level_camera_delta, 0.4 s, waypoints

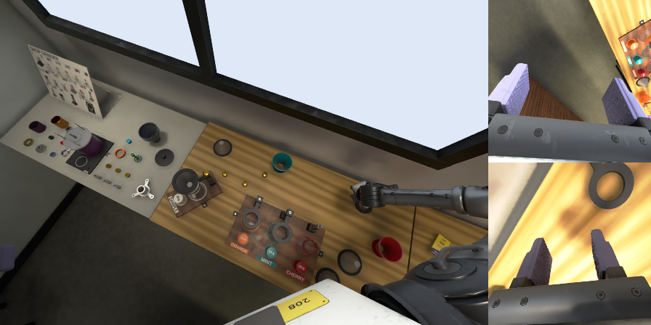R 504 821 175, 31 92 25, 42 10 -90, 52. L -438 341 -52, 0 100 0, 94 0 34, 94. Base. Head -20 69. Camera 963, 0 93 36, 100 0 0

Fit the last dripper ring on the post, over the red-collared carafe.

R645538540505454477500 L500500500 B500500500 E501500
